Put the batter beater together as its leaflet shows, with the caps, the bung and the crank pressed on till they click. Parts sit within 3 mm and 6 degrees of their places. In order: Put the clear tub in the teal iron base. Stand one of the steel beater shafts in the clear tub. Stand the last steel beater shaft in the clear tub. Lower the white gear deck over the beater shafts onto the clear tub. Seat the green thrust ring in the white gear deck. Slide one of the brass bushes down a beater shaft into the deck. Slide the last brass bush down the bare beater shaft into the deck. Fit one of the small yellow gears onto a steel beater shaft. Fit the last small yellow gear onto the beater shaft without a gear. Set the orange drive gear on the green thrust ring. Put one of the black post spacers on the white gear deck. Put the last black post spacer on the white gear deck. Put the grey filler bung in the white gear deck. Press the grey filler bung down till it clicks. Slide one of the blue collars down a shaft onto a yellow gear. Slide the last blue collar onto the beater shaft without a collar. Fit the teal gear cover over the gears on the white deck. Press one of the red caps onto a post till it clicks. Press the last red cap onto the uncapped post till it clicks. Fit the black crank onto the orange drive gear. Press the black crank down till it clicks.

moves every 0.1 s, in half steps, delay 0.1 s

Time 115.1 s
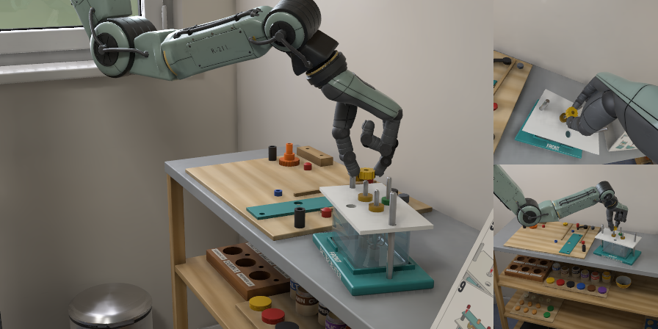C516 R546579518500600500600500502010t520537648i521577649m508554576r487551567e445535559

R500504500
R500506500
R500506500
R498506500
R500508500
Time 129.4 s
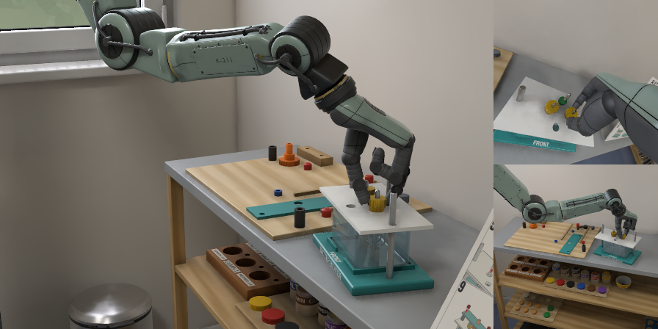C516 R549587506500600500600500492012t520535648i520577651m509554576r487552567e448531554

Rt500499500i500501500
Rt500499500i500501500
Rt501497500i500503500
hold
Rt500498500i499503500m500500502r500499502
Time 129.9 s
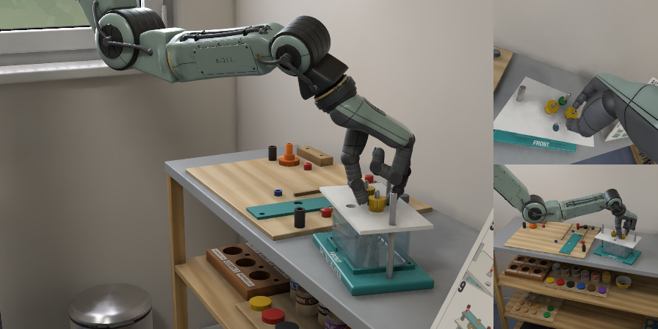C516 R549587506500600500600500492016t520532648i521580650m509554576r487552567e448531554

Rm500499507r500498506
Rr500499506
R500490500m500500504r500499507
R500480500m499498505r500499506
R500464500m499498505r500499505
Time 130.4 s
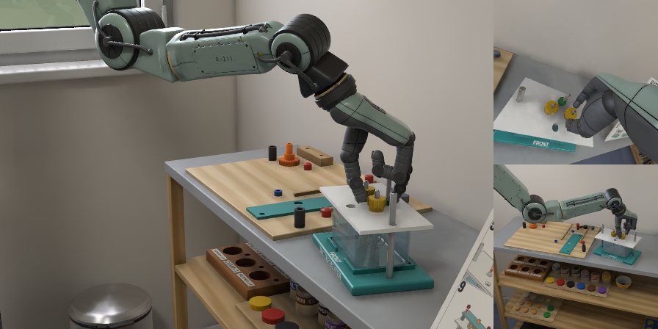C516 R549585506500600500600500492017t520531648i520581650m508552583r487549577e449531554

R498454502t500501500i501497500m499500506r500499503
R497458512t499500500i501498499
R495470529502500500500t500510498i501489497m500501501r500500499
R490480554502498500500t500501500i500498500m500501501r500500501
R487486576t501500500i499501500r500500501
